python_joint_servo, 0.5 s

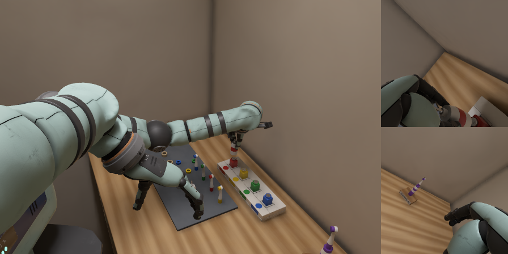R joints 135 39 -89 121 -116 93 -98, 342 33 1205, 0 0 -100, 100 0 0, 81, tips 13 -10 103, 18 89 104, 3 90 105. L joints 42 41 7 53 41 -132 139, 479 598 932, -1 0 -100, 43 -90 0, 12, tips 13 -22 104, 13 -55 105, 5 -38 52. Torso joints 314. Base. Camera 423 -310 1586, -10 84 -54, 99 10 -2
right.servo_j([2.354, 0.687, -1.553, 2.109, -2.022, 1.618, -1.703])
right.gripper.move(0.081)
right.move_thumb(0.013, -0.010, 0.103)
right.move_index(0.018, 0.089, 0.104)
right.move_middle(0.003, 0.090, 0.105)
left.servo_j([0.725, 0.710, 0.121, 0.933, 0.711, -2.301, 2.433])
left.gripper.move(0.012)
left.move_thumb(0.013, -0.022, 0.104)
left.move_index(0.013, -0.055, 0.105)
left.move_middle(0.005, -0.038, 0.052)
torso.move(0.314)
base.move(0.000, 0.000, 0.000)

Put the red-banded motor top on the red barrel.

left.servo_j([0.786, 0.703, 0.099, 0.775, 0.659, -2.223, 2.496])
left.gripper.move(0.000)
left.move_thumb(0.014, -0.036, 0.100)
left.move_index(0.015, -0.042, 0.101)
